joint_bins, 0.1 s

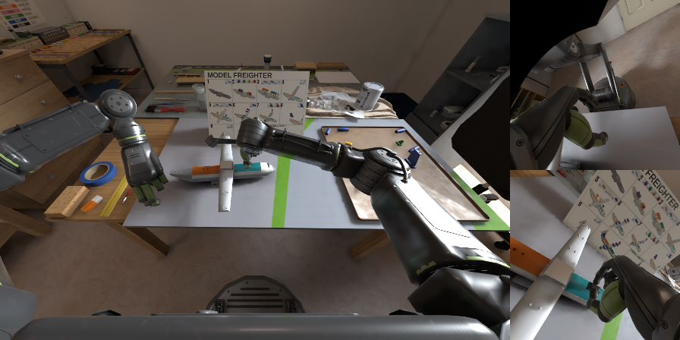R joints 73 13 -78 95 40 -89 74, 520 27 84, -3 0 -100, 100 4 -3, 3, tips 18 33 107, 19 58 108, 6 45 63, -11 42 56, -22 42 51. L joints 85 59 -82 97 122 -109 -109, 364 286 135, -1 1 -100, 90 43 0, 55, tips 15 -11 124, 23 -82 125, 6 -82 125, -10 -41 66, -22 -39 60. Torso joints 277. Base. Head 0 49. Camera 100 2 534, 65 0 -76, 0 -100 0

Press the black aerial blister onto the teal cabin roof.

128 128 128 128 128 128 128 1 128 128 128 128 128 128 128 128 128 128 128 128 128 128 128 128 128 128 128 128 128 128 148 128 128 128 128 128 128 128 128 128 128 128 128 128 128 128 128 128 128 128 128 128
